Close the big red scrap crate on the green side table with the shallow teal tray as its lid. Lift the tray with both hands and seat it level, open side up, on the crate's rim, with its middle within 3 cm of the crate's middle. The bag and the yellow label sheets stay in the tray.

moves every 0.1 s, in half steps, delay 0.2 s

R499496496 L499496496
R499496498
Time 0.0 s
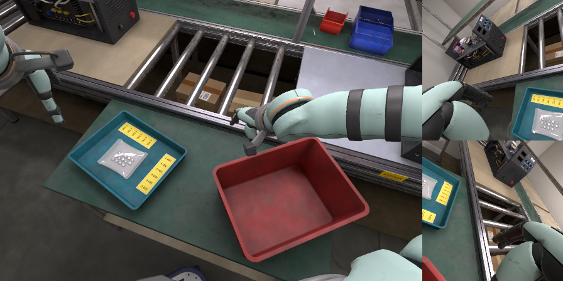C557 R518613332500600500457500590081t513490603i518589604m503590605e581530276 L431569320500600500543500410081t513510603i518411604m503411605e379516258

R498492507505496503500
R495488520514490505500
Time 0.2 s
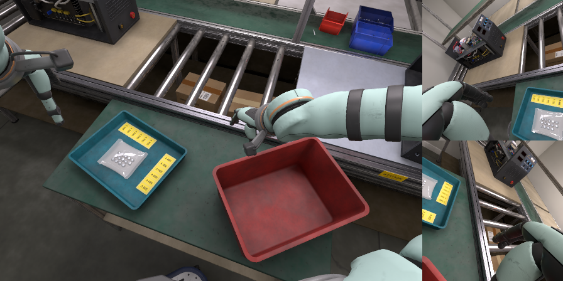C557 R518613332500600500457500590081t513490603i518589604m503590605e581530276 L431569320500600500543500410081t513510603i518411604m503411605e379516258

R490484534520482507500e509522496
R484478543529474509500e510528497
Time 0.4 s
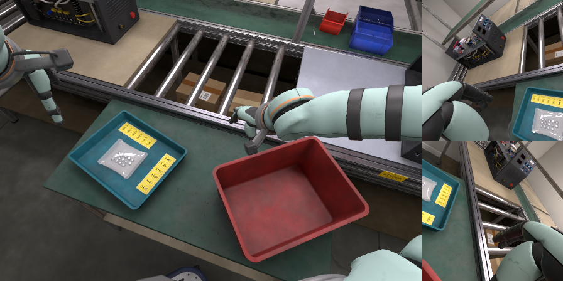C557 R518612335498600504453495588081t513490603i518589604m503590605e582531276 L431569320500600500543500410081t513510603i518411604m503411605e379516258

R482476550536468511500e512540497
R477474554544460509500e514552496
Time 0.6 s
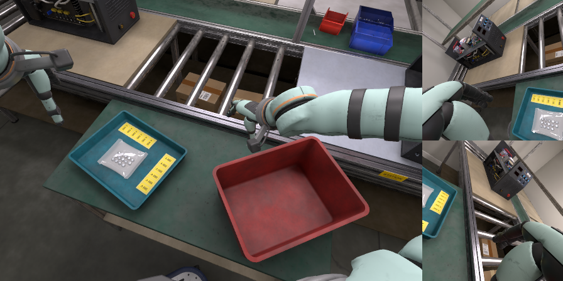C557 R516610340494599514445485582081t513490603i518589604m503590605e582534276 L431569320500600500543500410081t513510603i518411604m503411605e379516258

R469478549551452507500e509562502
R459482542555444504500
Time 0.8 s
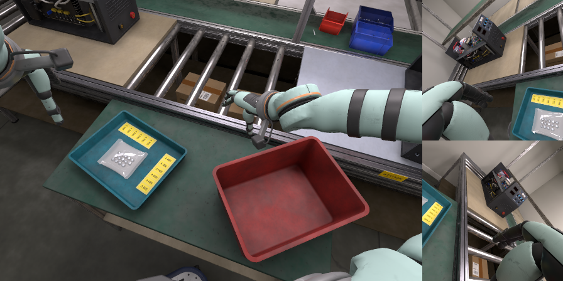C557 R514608347487595528435470570081t513490603i518589604m503590605e584539276 L431569320500600500543500410081t513510603i518411604m503411605e379516258

R446490531558434500500
R432504516563426496500
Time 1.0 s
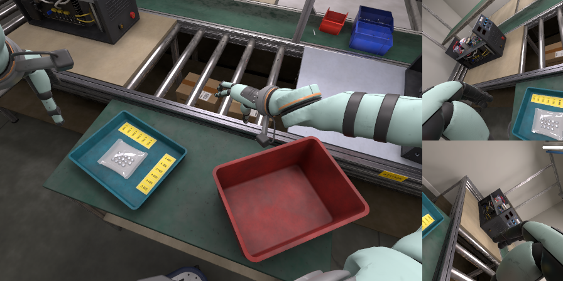C557 R509606353478587544423457547081t513490603i518589604m503590605e584546277 L431569320500600500543500410081t513510603i518411604m503411605e379516258

R418520496564418492500
R407536475563412488500
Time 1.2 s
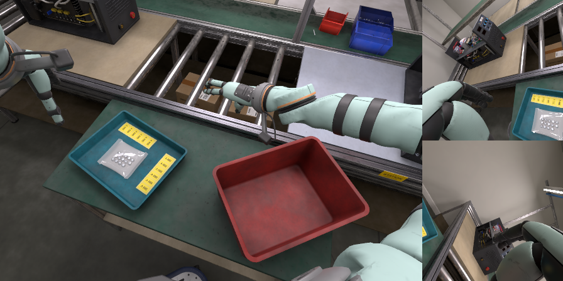C557 R502606355466576555413452512081t513490603i518589604m503590605e582555280 L431569320500600500543500410081t513510603i518411604m503411605e379516258

R400552456562404484500e440574557
R400564441559396479500e424564565
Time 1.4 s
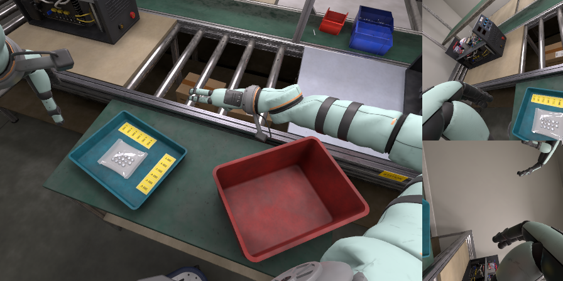C557 R491610354450564558414458472081t513490603i518589604m503590605e577563285 L431569320500600500543500410081t513510603i518411604m503411605e379516258

R410572432554392476500e409546573
R425574433548390471500e398530576
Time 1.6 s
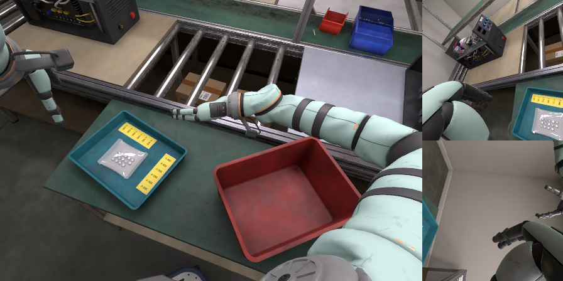C557 R479617347433556549430475433081t513490603i518589604m503590605e569571292 L431569320500600500543500410081t513510603i518411604m503411605e379516258

R445572438543390466500e389514574 L499498496
R465560453535392460500e383498567
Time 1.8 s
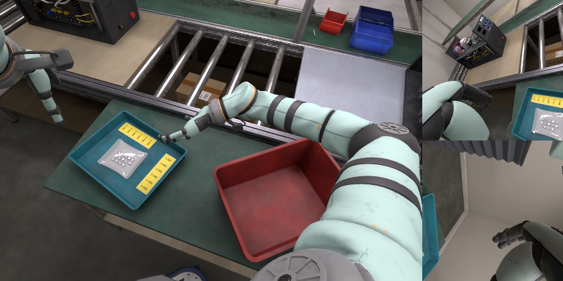C557 R469628338421557524472502404081t513490603i518589604m503590605e559574300 L431569320500600500543500410081t513510603i518411604m503411605e379516258

R485540473530400455500e380484562
R498520494525412452500e383472551
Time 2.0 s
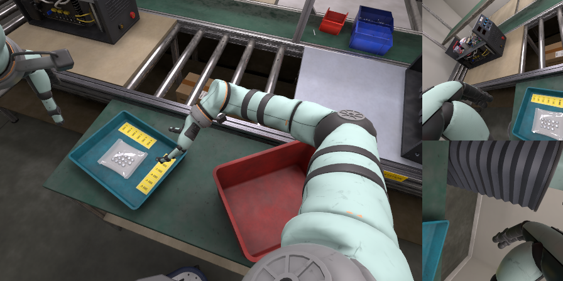C557 R467633334423564506503513401081t513490603i518589604m503590605e547574308 L431569320500600500543500410081t513510603i518411604m503411605e379516258

R505498513522426449500e387464542
R507480525519438447500e394460529
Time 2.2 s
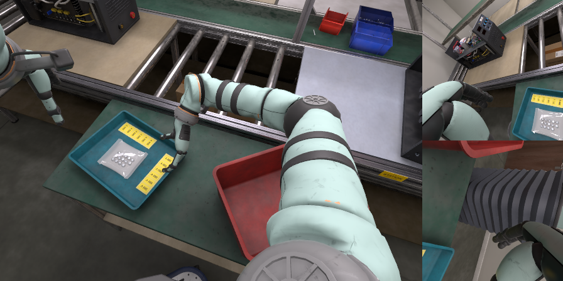C557 R467637333436576488539519410081t513490603i518589604m503590605e535572313 L431569320500600500543500410081t513510603i518411604m503411605e379515258

R504466530519452452500e403460523
R500456533518464456500e415458514
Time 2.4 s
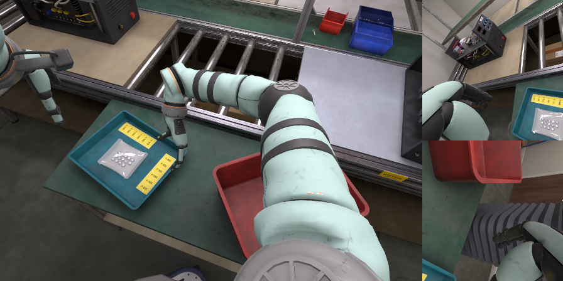C557 R469635335455587481562515423081t513490603i518589604m503590605e524567317 L431569320500600500543500410081t513510603i518411604m503411605e379515258

R497454530517472463500e427464506
R496456524515480469500e444470500
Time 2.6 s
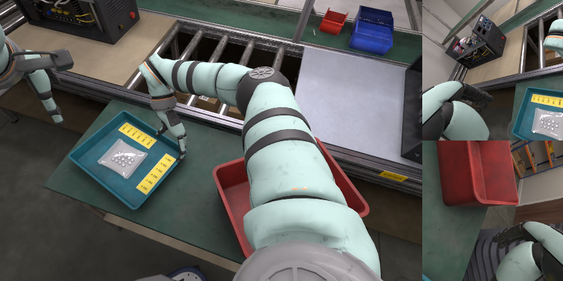C557 R469631339473594481574508434081t513490603i518589604m503590605e515563319 L431569320500600500543500410081t513510603i518411604m503411605e379516258

R496464517511488479500e457478501
R498478509507494488500
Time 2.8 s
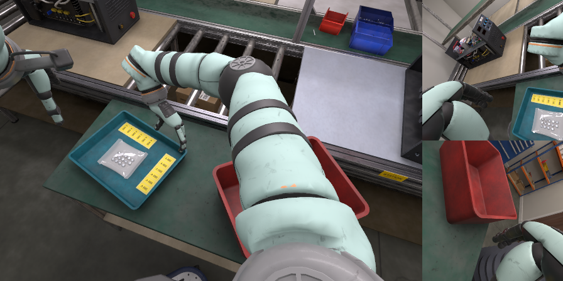C557 R469626343487598486581502441081t513490603i518589604m503590605e509559319 L431569320500600500543500410081t513510603i518411604m503411605e379515258

R499488502504498493500
R499494498
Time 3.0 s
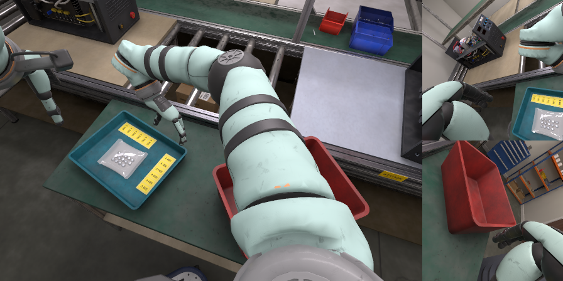C557 R469624344490599487582500442081t513490603i518589604m503590605e507558319 L431569320500600500543500410081t513510603i518411604m503411605e379516258

hold
hold
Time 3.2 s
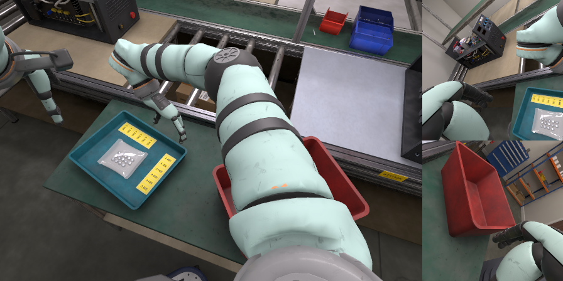C557 R469624344492599488582500442081t513490603i518589604m503590605e506557319 L431569320500600500543500410081t513510603i518411604m503411605e379516258

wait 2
R499496496
R500494494
R500494494
hold
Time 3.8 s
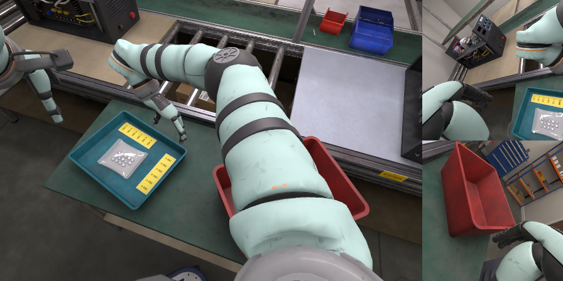C557 R469624344492599488582500442081t513490603i518589604m503590605e506557319 L431569320500600500543500410081t513510603i518411604m503411605e379516258

R499496496
hold
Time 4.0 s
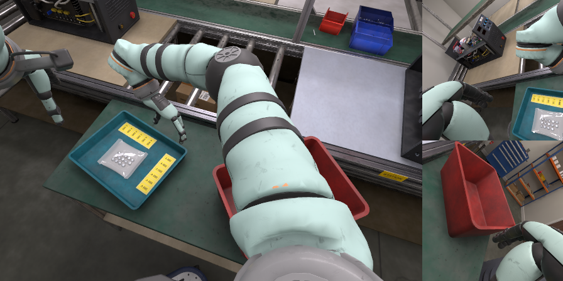C557 R469624344492599488582500442081t513490603i518589604m503590605e507557319 L431569320500600500543500410081t513510603i518411604m503411605e379516258

L499498496
R499504496 L499506496
R499518496e492508502 L499518498e502510499
R501534498e491516506 L498532499e504520499
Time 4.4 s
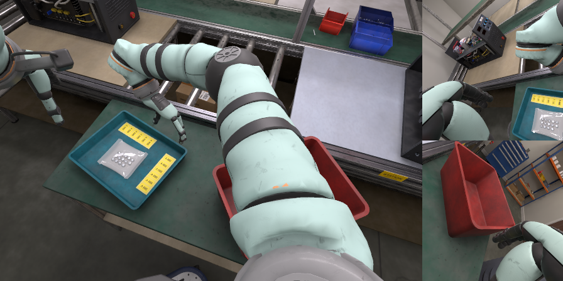C557 R469624344492599488582500442081t513490603i518589604m503590605e506557319 L431569320500600500543500410081t513510603i518411604m503411605e379516258

R501544498e492530508 L498544499e501534502
R498546499e491532506 L499546498e501534504
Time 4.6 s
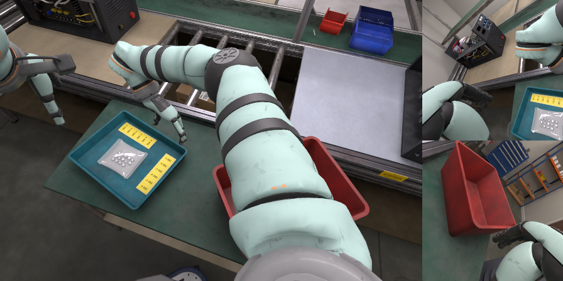C557 R469627344492599488582500442081t513490603i518589604m503590605e506559320 L431573320500600500543500410081t513510603i518411604m503411605e379518258

R499542498e494532508 L499542498e501532504
R499534496e498532509 L499536498e499534504
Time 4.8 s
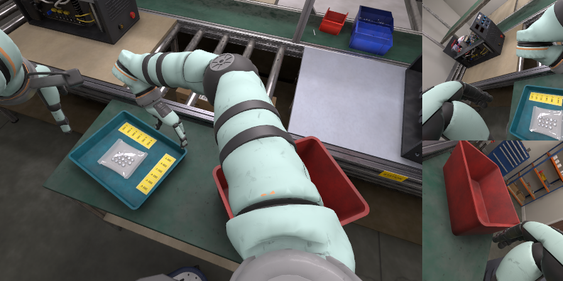C557 R469633344492599488582500442081t513490603i518589604m503590605e505563321 L431578320500600500543500410081t513510603i518411604m503411605e380522258

R501532496498500501500e498534509 L499534496e499534504
R501536496e496534509 L499538496e499534504
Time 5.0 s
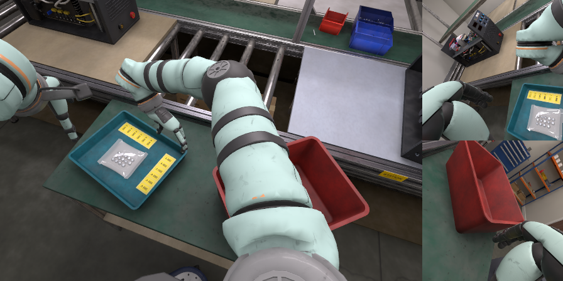C557 R469638344492599488582500442081t513490603i518589604m503590605e505566322 L431584320500600500543500410081t513510603i518411604m503411605e380525259

R499540496e496536509 L499540496e498536507
R499536498e499534511 L499536496e498534507
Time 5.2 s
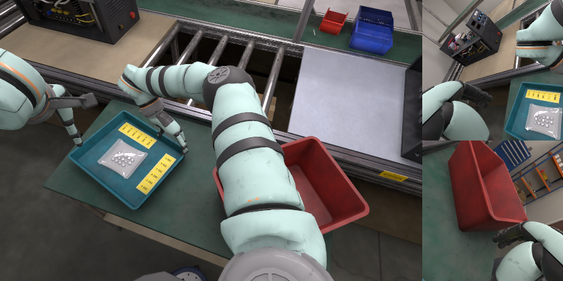C557 R469643344492599487582499442081t513490603i518589604m503590605e506570323 L431588320500600500543500410081t513510603i518411604m503411605e380529259

R499534498e499532511 L499534496e500532506
R499534496e499532511 L499534496e500532506
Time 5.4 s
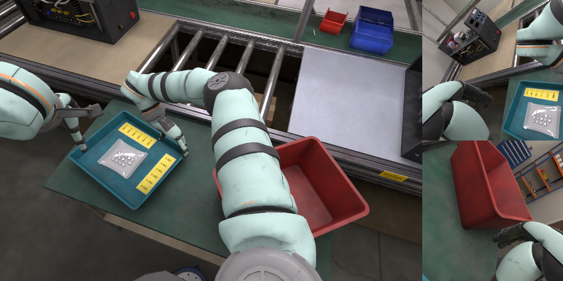C557 R469648344492599487582499442081t513490603i518589604m503590605e506574324 L431593320500600500543500410081t513510603i518411604m503411605e379532260

R499530496e501530512 L501530496e499528504
R501522496502500499500e504524514 L501522496e501524502
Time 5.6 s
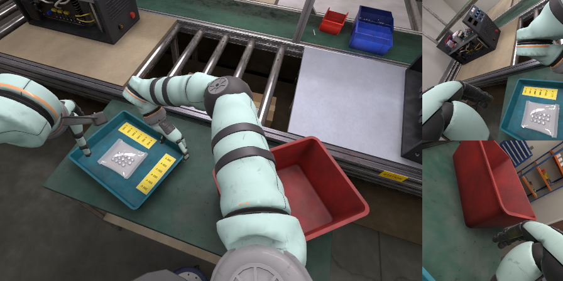C557 R469652344492599487582499442081t513490603i518589604m503590605e506577325 L431597320500600500543500410081t513510603i518411604m503411605e379536260

R501508498e500510508 L501510496e502510499
Re494500502 L501498496e504498499
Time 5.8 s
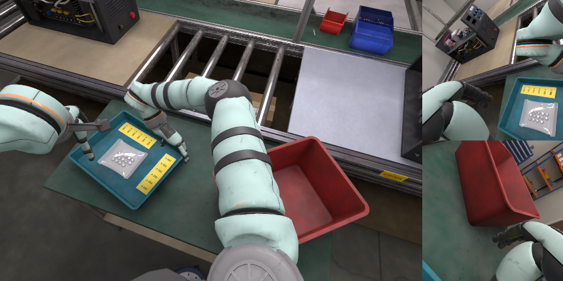C557 R469656344492599487582500442081t513490603i518589604m503590605e507580327 L431601320500600500543500410081t513510603i518411604m503411605e380538260

hold
hold
